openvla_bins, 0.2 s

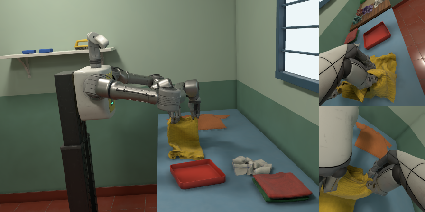R 207 68 1895, 7 97 22, 23 -23 95, 3, tips 18 44 132, 25 63 135, 6 64 135, -11 58 131. L 81 91 1879, 7 97 23, -39 -18 90, 2, tips 17 -43 133, 25 -61 135, 7 -63 135, -11 -58 131. Base. Camera 1482, -7 -97 -22

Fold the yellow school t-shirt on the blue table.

127 115 107 129 128 128 0 128 128 128 128 128 128 128 128 128 128 128 128 127 115 108 128 128 128 0 128 128 128 127 129 128 128 129 128 128 129 128 128 128 128
